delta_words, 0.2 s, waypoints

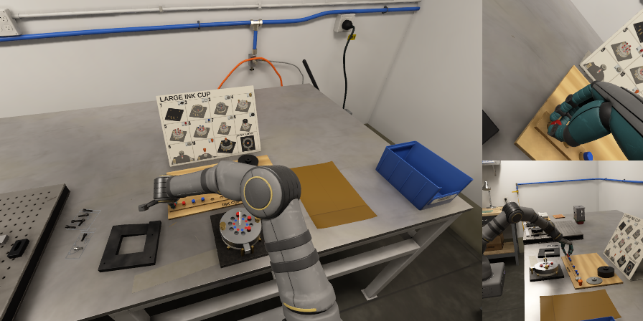R -237 628 501, 0 100 0, -27 0 96, 4, tips 13 31 104, 20 47 106, 5 49 105. Base. Camera 661, 0 65 76, 100 0 0

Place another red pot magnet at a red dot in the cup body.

R right 8 up 18 near 3 tipaway 0 close 4t500505499i499497499m500497499 B501500500
